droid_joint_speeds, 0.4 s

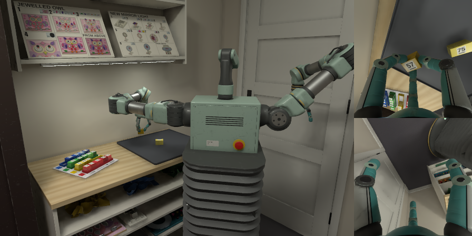R joints -8 133 10 122 -75 81 98, 347 -362 238, 0 0 -100, 0 100 0, 142, tips 0 -82 147, 71 41 147, -71 41 147. L joints 94 74 -91 91 -134 113 -90, 457 539 100, 4 14 -99, 34 -93 -11, 28, tips 0 22 146, 20 -11 146, -19 -11 146. Torso joints 289. Base. Camera -1050 -6 584, 95 19 -25, 20 -98 -1

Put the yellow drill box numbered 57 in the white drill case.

[-0.01, 0.00, 0.00, -0.01, 0.00, 0.00, 0.00, 0.00, 0.000, 0.000, 0.000, 0.000, 0.000, 0.000, 0.000, 0.000, 0.000, -0.02, 0.68, 0.07, 0.37, -0.10, 0.18, 0.26, 0.91, 0.000, 0.003, 0.003, 0.001, -0.002, 0.002, -0.004, -0.001, 0.002, 0.000, 0.000, 0.000, 0.000]
